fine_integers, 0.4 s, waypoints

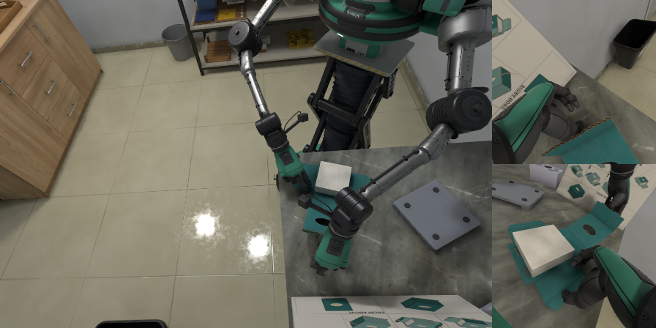R 437 81 18, -25 21 -95, 57 82 3, 50, tips 16 17 124, 24 81 125, 7 83 124, -10 41 64, -21 39 58. L 628 264 51, -14 -19 -97, -92 -35 20, 25, tips 15 -28 124, 24 -68 125, 6 -68 125, -10 -40 66, -21 -39 59. Base. Camera 854 318 834, -35 -43 -83, -65 75 -12
43692,8065,1834,-8332,-27099,-1804,4978,1622,1743,12410,2353,8118,12523,698,8324,12410,-991,4084,6437,-2102,3908,5843,62829,26450,5099,24004,-16352,-131,2526,1514,-2772,12383,2370,-6804,12506,633,-6792,12548,-987,-4023,6562,-2131,-3907,5947,0,0,0

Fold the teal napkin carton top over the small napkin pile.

43409,7818,703,-8346,-27043,-1607,5456,1515,1216,12468,2350,8139,12524,625,8111,12546,-998,4084,6407,-2068,3910,5853,60111,25303,7762,23988,-16337,-127,2980,1529,-2365,12486,2346,-6903,12506,631,-6862,12500,-964,-4015,6620,-2135,-3898,6022,4,0,-2
